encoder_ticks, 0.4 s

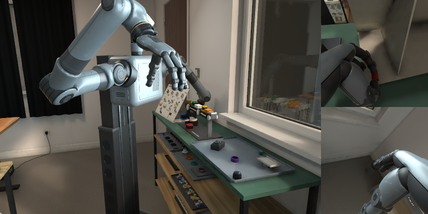R joints -1 81 41 103 -102 95 -165, 456 -441 445, 0 0 -100, 98 -18 0, 96, tips 17 -13 122, 29 106 123, 6 107 125, -18 107 121. L joints -33 97 -26 80 105 -69 -136, 61 732 39, -29 49 -83, 53 80 28, 3, tips 17 -31 107, 25 -57 109, 6 -44 66, -13 -42 59. Torso joints 727. Base. Camera 759 -990 515, -49 84 -21, 87 50 -2
2041,2974,2510,3216,888,3129,168,96,17,-13,122,29,106,123,6,107,125,-18,107,121,1672,3156,1752,2955,3238,1261,505,3,17,-31,107,25,-57,109,6,-44,66,-13,-42,59,727,0,0,2048

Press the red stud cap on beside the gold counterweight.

2043,2976,2508,3215,889,3129,168,96,17,-13,122,29,106,124,6,107,125,-18,107,121,1702,3179,1737,3061,3051,1328,762,0,18,-34,107,25,-53,107,6,-44,66,-13,-42,59,727,0,0,2048
